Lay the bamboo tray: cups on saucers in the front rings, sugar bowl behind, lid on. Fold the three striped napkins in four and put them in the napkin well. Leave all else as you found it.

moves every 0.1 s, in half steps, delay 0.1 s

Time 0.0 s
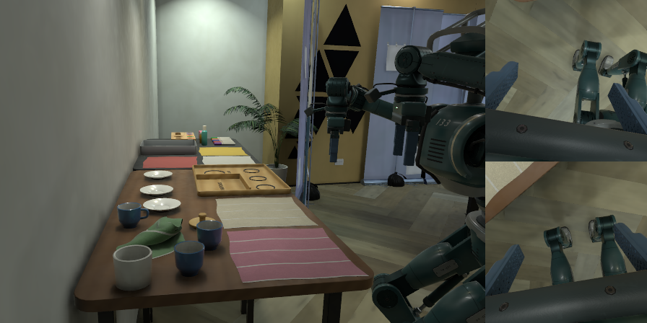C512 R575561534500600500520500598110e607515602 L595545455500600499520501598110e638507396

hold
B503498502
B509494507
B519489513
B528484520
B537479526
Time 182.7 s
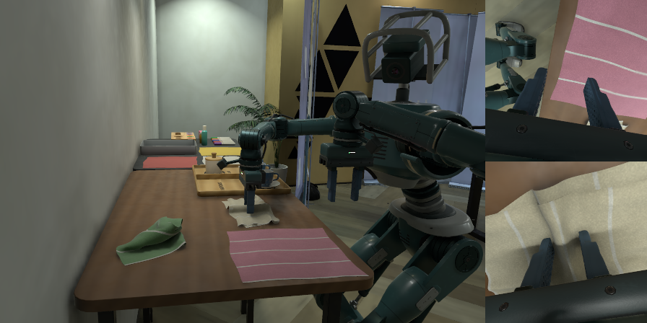C512 R510599514500600500482500598028e533543587 L563569454499600500402499482046e617533405

hold
hold
R500508500501500498496
hold
hold
hold
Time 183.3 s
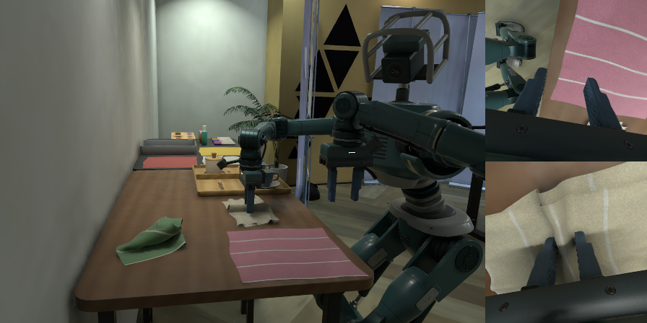C512 R510599514500600500482500598023e533543587 L563569454499600500402499482046e617533405

R502508501500500500494
hold
hold
hold
R500508500500500500495
hold
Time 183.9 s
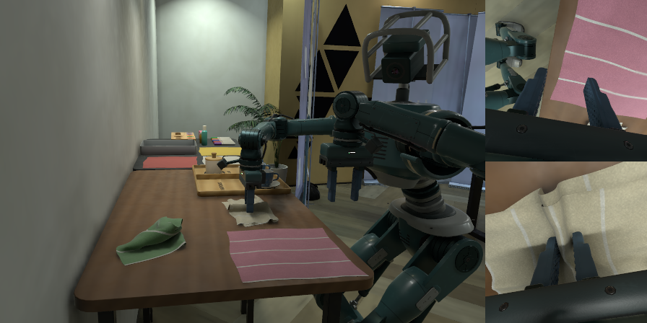C512 R510599514499600500482500598017e533543587 L562569454499600500402499482046e617533405

hold
hold
R501508503501500498493
R501508503501500498493
hold
R500508500
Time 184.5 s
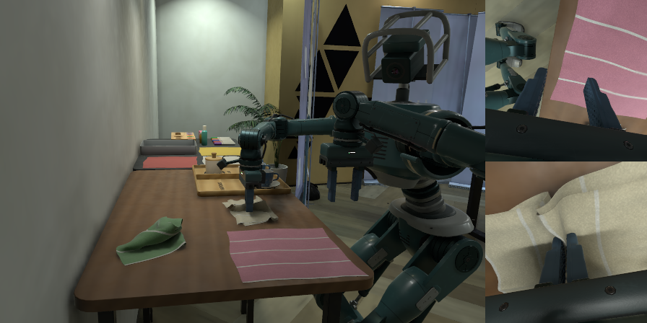C512 R510599514500600500482500598004e533543587 L562569454499600500402499482046e617533405

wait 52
R502506501
R502504501
R500500500
R500496500
R500492500
R500488500502500501495
R500484500
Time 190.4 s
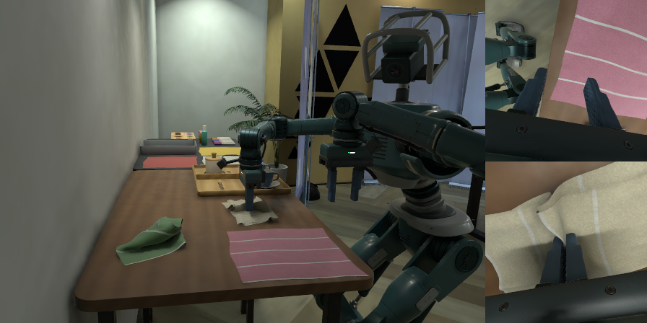C512 R510598514500600500482500598003e533543587 L562569453499600500402499482046e617533405

R500480500
R502476501
R502472501
R500470500
R498468499
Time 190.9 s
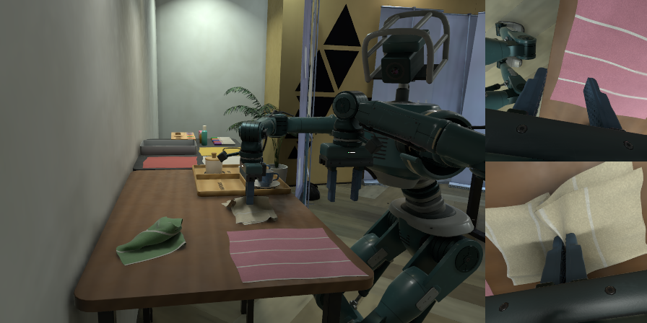C512 R510592515500600501482499598002e533540587 L562569454499600500402499482046e617533405

R500468500
R501466498
R501464498
R500462500
R500464500
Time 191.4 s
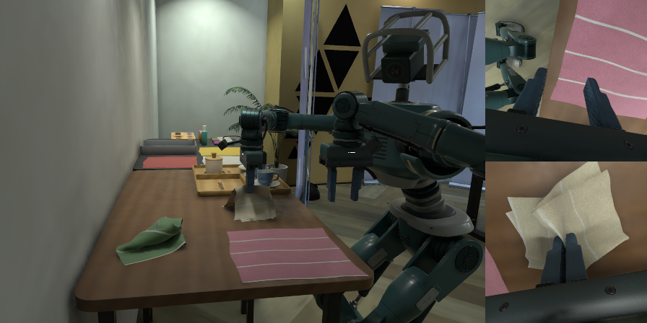C512 R510583514500600501482499598002e533535586 L562569454499600500402499482046e617533405

R500464500
R500464500
R500464500
R500468500
R500468500
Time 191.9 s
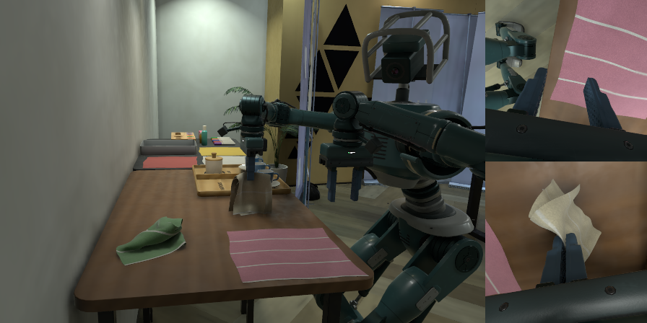C512 R510573514500600501482499598002e533530585 L562569454499600500402499482046e617533405

R500472500
R500474500
R500478500
R500480500
R500484500
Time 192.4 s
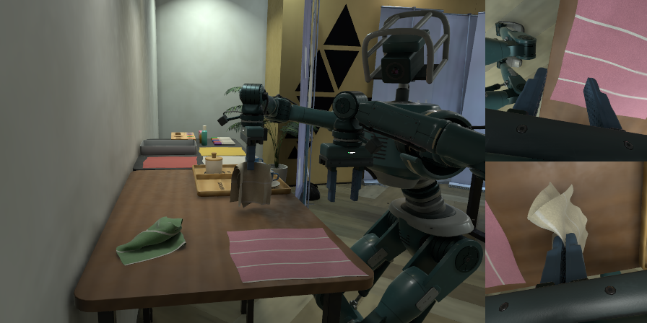C512 R510566514499600501482499598002e534527584 L562569453499600500402499482046e617533405

R500490500
R500494500
R500498500
hold
hold
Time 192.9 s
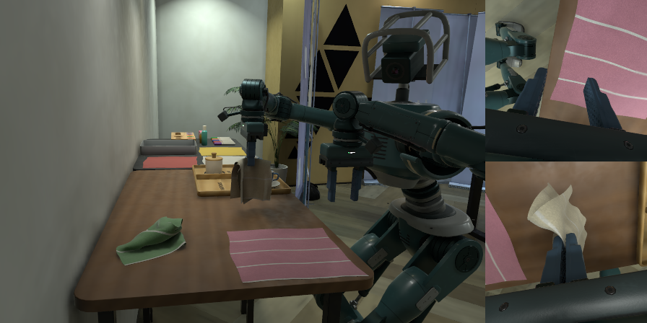C512 R510563514500600501482499598002e534525584 L562569454499600500402499482046e617533405

hold
hold
hold
hold
hold
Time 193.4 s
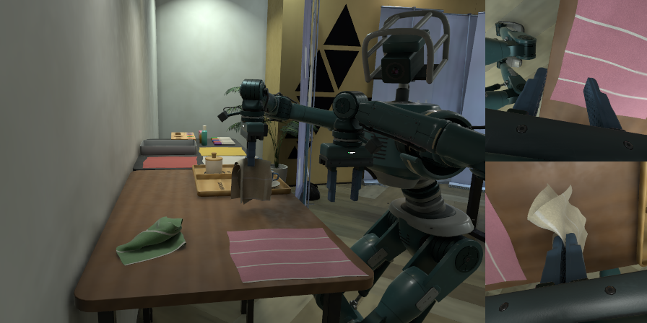C512 R510564514500600501482499598002e534525584 L562569454499600500402499482046e617533405

hold
hold
hold
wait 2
R495494509498500499500
R488486516e502484515
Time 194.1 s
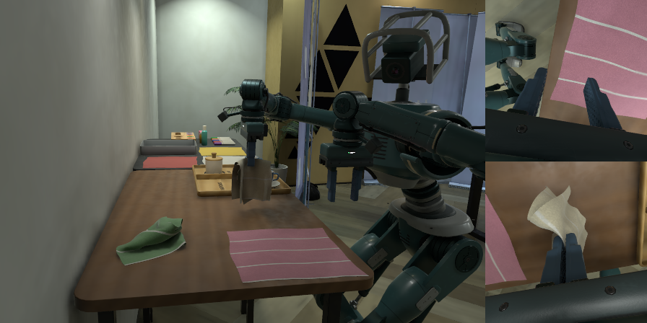C512 R510563515500600501482499598002e534525584 L562569453499600500402499482046e617533405

R483478525e505474519
R481476528e505478519 Le500494500
R477476535
R478478538
R478482541
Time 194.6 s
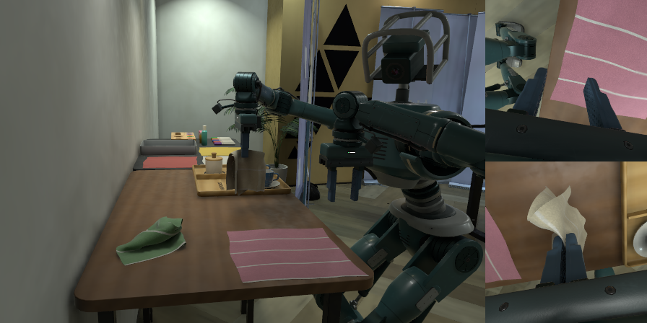C512 R505558522500600500482500598002e535521589 L562569454499600500402500482046e617533405

R480488542500498500500
R480494546e503490534
R480498553e507484544
R479500562e507490551
R478502568
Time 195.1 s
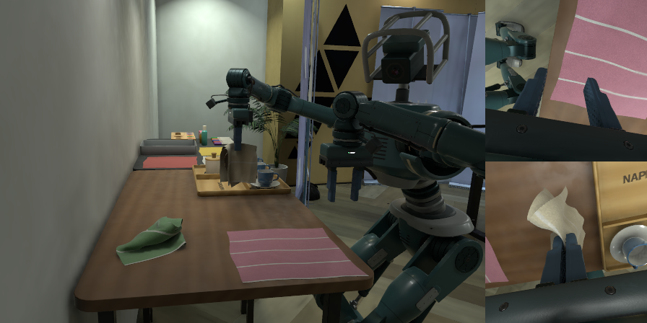C512 R499555535500600500481500598002e536518598 L562569453499600500402499482046e617533405

R478502576
R477502582
R478500584
R476502588
R476502588
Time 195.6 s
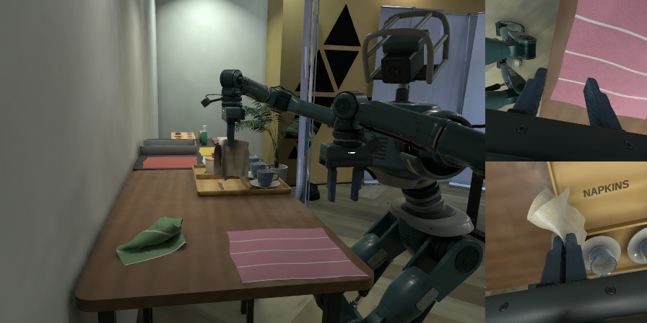C512 R492556556500600500481500598002e538520612 L562569454499600500402499482046e617533405

R477502589
R479502585
R479502583
R480502577
R483500571
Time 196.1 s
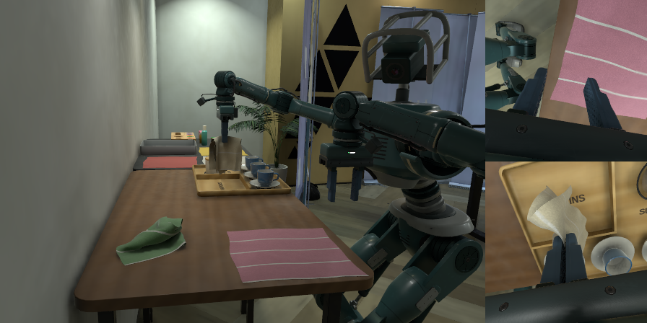C512 R486556579500600500481500598002e541522625 L562569454499600500402499482046e617533405

R486500564
R486500555
R490502541
R492502530
R495500516
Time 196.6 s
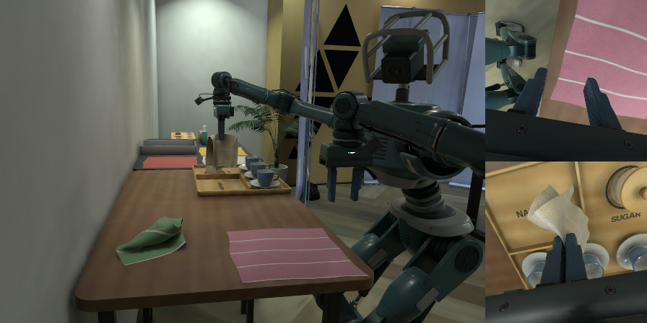C512 R482557593500600500481500598002e544523631 L562569453499600500402499482046e617533405

hold
R500500500
R500500500
R500500500498500499500
hold
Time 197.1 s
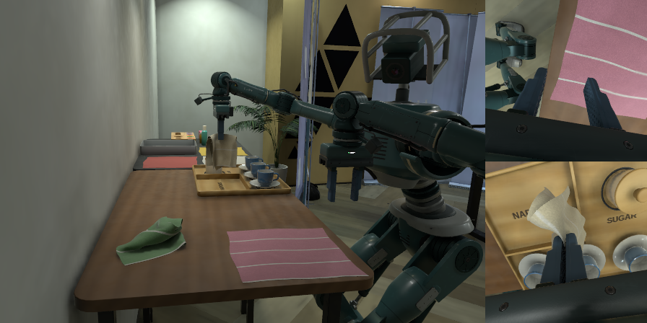C512 R482557595500600500481500598002e545523632 L562569454499600500402499482046e617533405

hold
hold
hold
hold
hold
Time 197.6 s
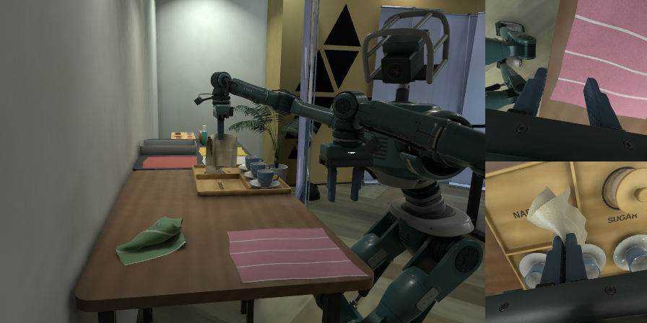C512 R482557595500600499481501598002e544523632 L562569454499600500402499482046e617533405

hold
hold
hold
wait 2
R500506500
R499512502
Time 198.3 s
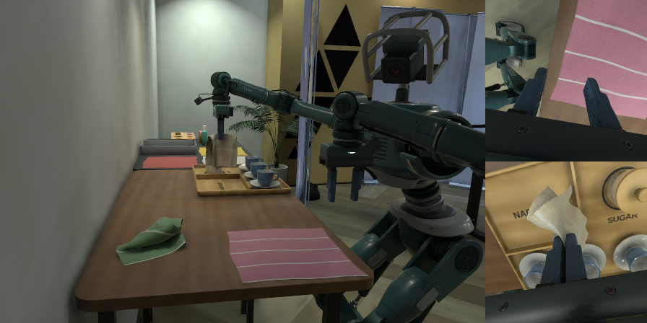C512 R482557595500600499481501598002e544523632 L562569454499600500402499482046e617533405

R501520503500502500500
R502522504
R501524503
R500524500
R500526496503500499500e500502500
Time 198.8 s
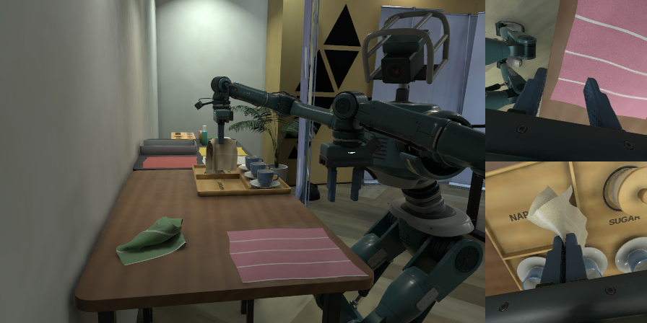C512 R482562595500600499482501598002e545526633 L562569454499600500402499482046e617533405

R503526490506500501500
R503524483508500502500
R503526479511500502500
R503526476512500503500
R503526476514500504500
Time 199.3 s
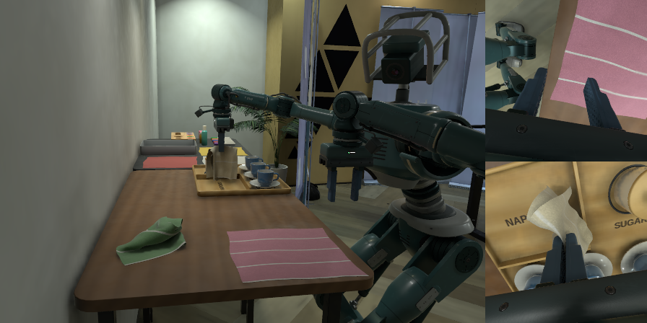C512 R483569592499600505482495598002e544527632 L562569454499600500402499482046e617533405

R505526473515500502500
R506526471515500502500
R506524471515500502500
R506524471517500503500
R505526468519500504500
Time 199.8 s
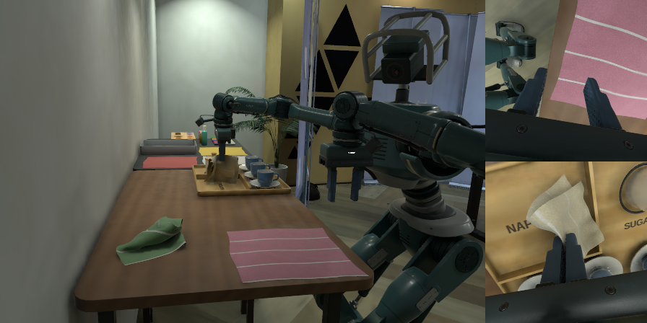C512 R484576585497598519482481597002e541528626 L562569453499600500402499482046e617533405

R505530468519500504500
R504530470520500502500
R506532471521500503500
R506530471521500503500
R506530471520500505500
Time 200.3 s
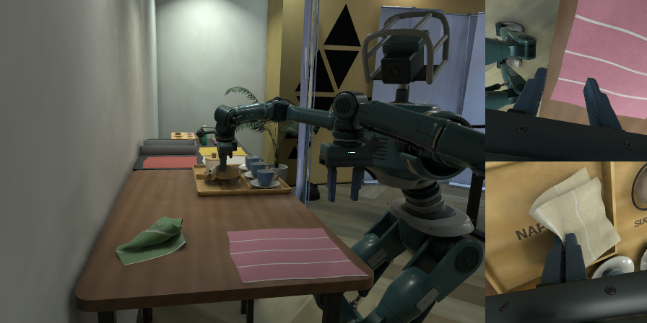C512 R486583577494593536483463592002e536529616 L562569454499600500402499482046e617533405

R504528470519500504500
R505526473517500503500e488500449
R505522475517500503500e491492448
R503518479515500502500e494498455
R502516480511498502500e495506465
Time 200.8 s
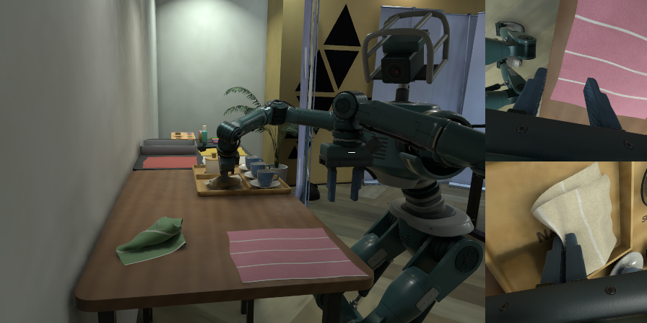C512 R487591569491585552485447584002e534530603 L562569454499600500402499482046e617532405

R502512485506500501500
R503508488504500500500
R502506492
R500504496502500501500
hold
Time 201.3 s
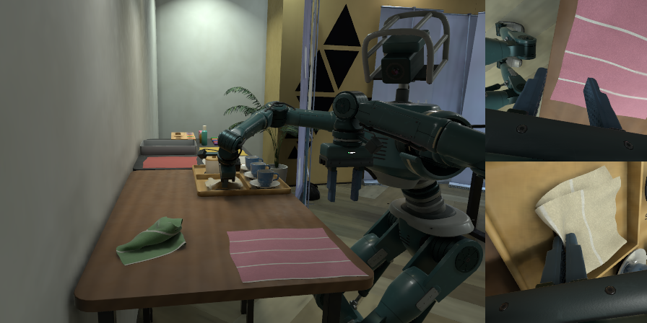C512 R488594565490582557485442580002e533532596 L562569453499600500402499482046e617533405

hold
hold
R501500503501500498525
R501498503
R501498503500500500500
R499496502
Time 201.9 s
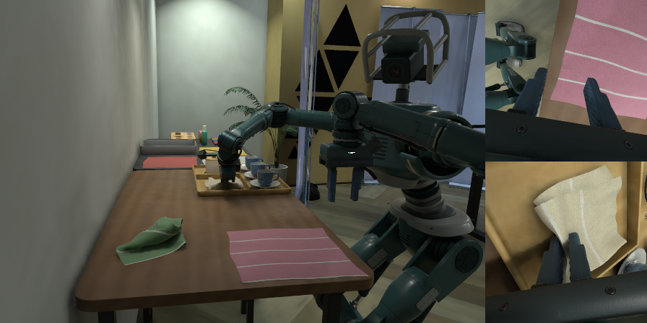C512 R488594566490581558485441580013e533532596 L562569454499600500402499482046e617533405

R498492499
R500488496e501484494
R502484492e502480492
R502482489e503480490
R501482487498500499500e503482488
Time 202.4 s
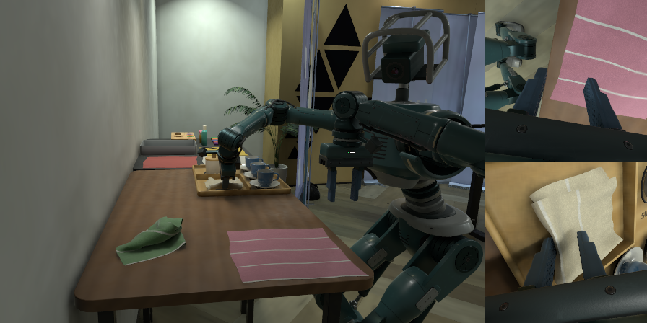C512 R488591565490581557485442580027e533529595 L562569454499600500402499482046e617532405

R501478482496500500500e502484489
R504476477494500499500e502488492
R504476477492500498500
R504474481489500498500
R504474486487500499519
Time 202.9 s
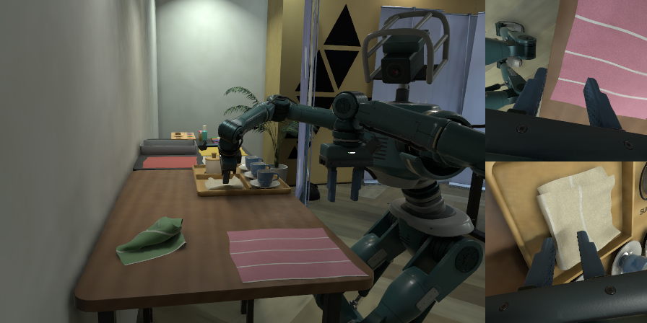C512 R489585560491584554484445582027e534525593 L562569453499600500402500482046e617533405

R504476493485502498500
R507476500483504497500
R514474504479508499500
R518474509475510499500
R522474511472512497500
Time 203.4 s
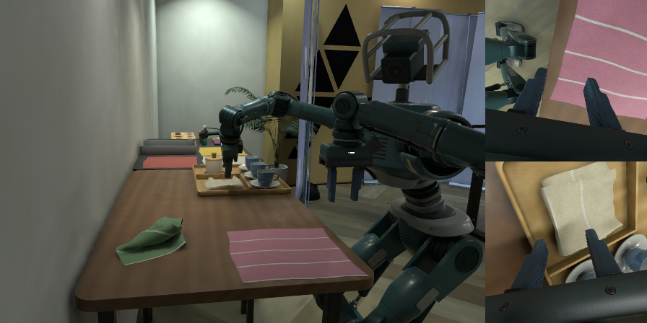C512 R491578558493591541487458590046e535522600 L562569453499600500402499482046e617533405

R524472514469516498500
R526474515470518499500
R525476513470516499500
R523478512473514498500
R521480512476514497500
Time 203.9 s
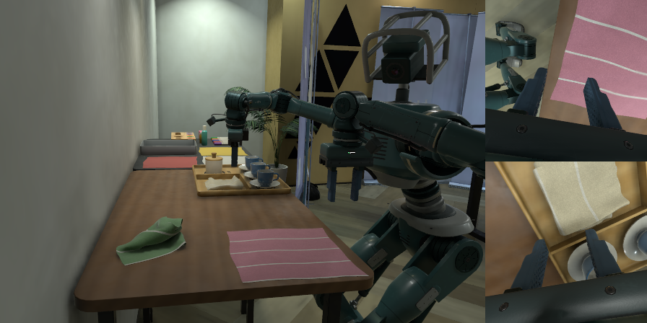C512 R497572562498599516499484599046e539521617 L562569454499600500402499482046e617533405

R517484510482512499500
R510490506487508499500
R505494503
hold
R500500500500500500500
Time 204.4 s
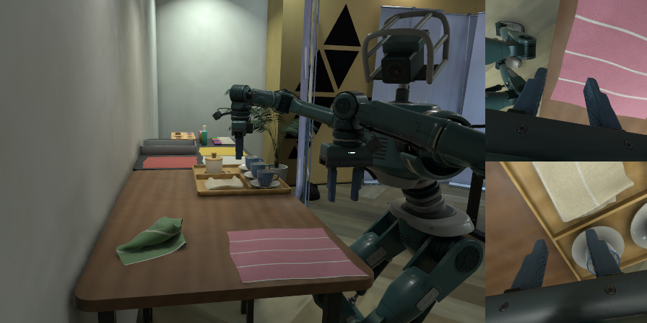C512 R501568564500600500508500600046e542522627 L562569454499600500402499482046e617533405

hold
hold
B500502500
B500506500
R501500498 B500512500
B500516501
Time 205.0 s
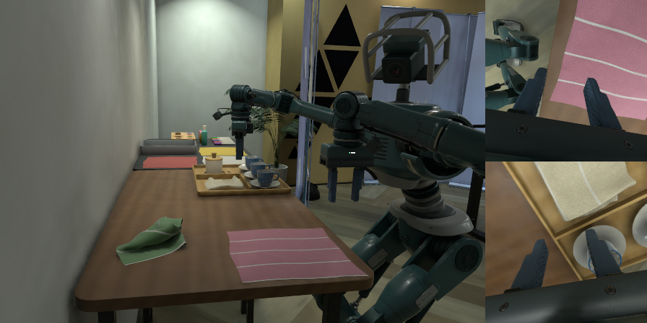C512 R501568563500600500508500600046e542522626 L563569452499600500402499482046e617533404

B500520501
B500524501
B501528500
B501531500
B501533501
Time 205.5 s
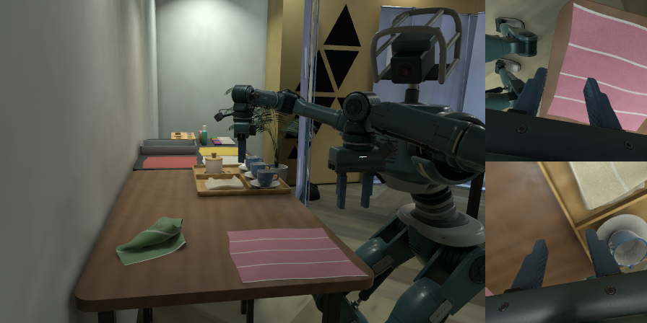C512 R503568550500600500508500600046e544522614 L565569440499600500402499482046e619533393

B500535501
B500537501
B500538501
B500539501
B501538501
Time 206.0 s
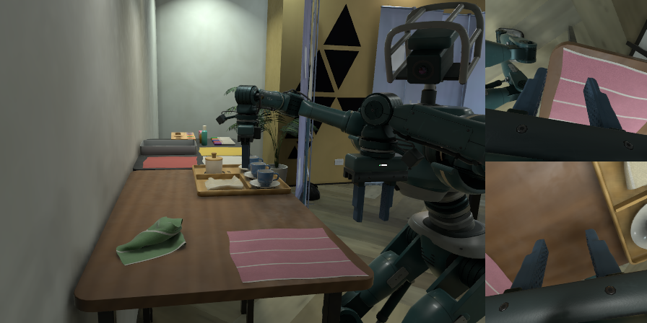C512 R507568530500600500507500600046e547522595 L569569420499600500402499481046e623533374

B501537501
B500536501
B500534501
B500531501
B501528500
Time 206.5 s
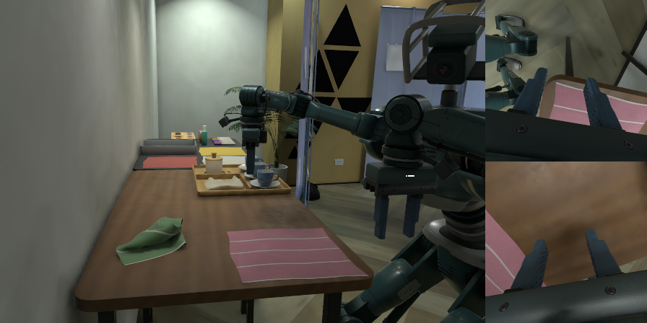C512 R510568511500600500507500600046e550522575 L573569401499600500402499481046e627533355

B501524500
B500521501
B500517501
B500512500
B500507500
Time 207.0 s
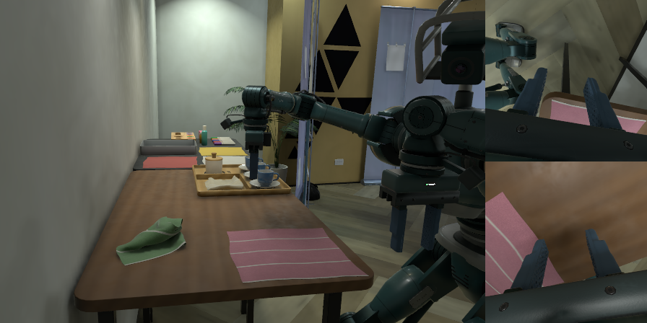C512 R512568499500600501507499600046e552522563 L575569389499600500402499481046e630533342

hold
hold
hold
hold
hold
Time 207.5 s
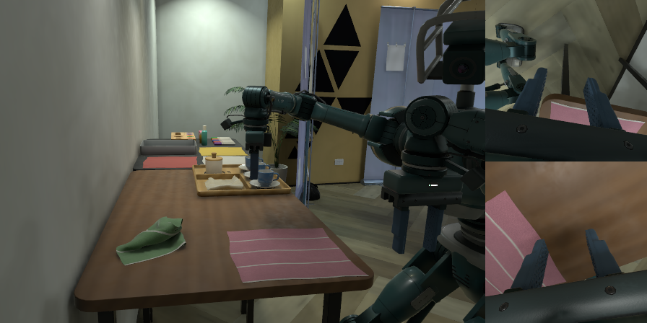C512 R512568498500600500507500600046e553522561 L575569388499600500402499481046e630533340

R502502497500506500500 L491502507
R504506493500512500500 L485506514
R506508490500518500500 L477510519
R507508488500522500500 L472510523
R510510487500524500500 L468512527
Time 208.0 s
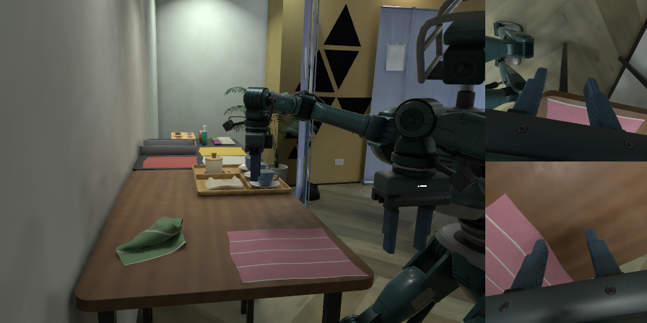C512 R513569496500600500517500599046e552522561 L571570391499600500402499481046e626532341

R510512487500526500500 L467514529
R509512485500528500500 L463514531
R511514481500530500500 L459514534
R512514479500532500500 L457516537
R513514482500534500500 L458516536
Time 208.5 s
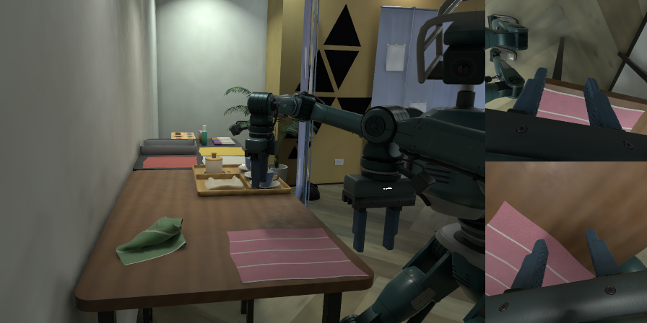C512 R516572492500600500542499591046e551522559 L561574400500600500402500481046e613532345

R513514482500536500500 L457516537
R514516480500536500500 L454516538500502500500
R512514479499536502500 L455516536
R512514479499536502500e497494489 L458516536e456496532
R513514482500536500500 L461516535
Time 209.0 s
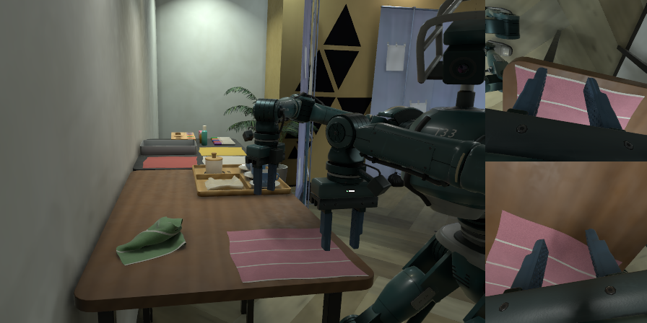C512 R519576487500600500569500572046e550523556 L549578409500600500402500482046e600532352

R513514482500536500500 L462514533
R511514481500534500500 L464514530
R511514481500532500500 L468512527
R512514484498530499500 L472510523
R512512484500530500500 L476508521
